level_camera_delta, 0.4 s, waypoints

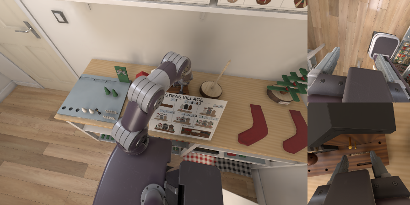R 186 724 591, -2 90 43, 100 0 3, 57. L -433 624 -452, 0 100 0, 17 0 98, 94. Base. Head -80 59. Camera 833, 0 86 52, 100 0 0

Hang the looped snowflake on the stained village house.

R501504511502498504498 L500500500 B500500500
